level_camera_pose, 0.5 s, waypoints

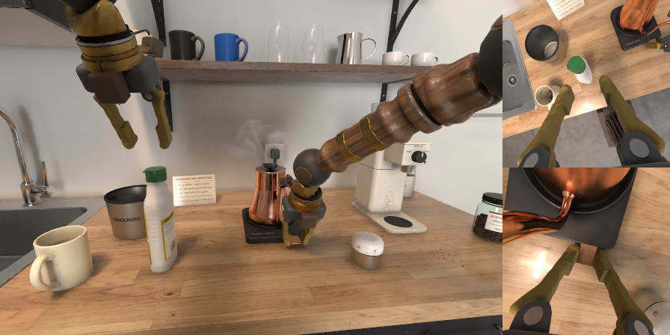R 109 298 498, -4 93 36, 99 0 11, 25. L -172 41 376, 0 86 52, 100 0 0, 42. Camera 325, 0 24 97, 100 0 0
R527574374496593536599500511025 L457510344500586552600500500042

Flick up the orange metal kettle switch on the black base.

R527574375496594535599500512014 L457510344500586551600500500042
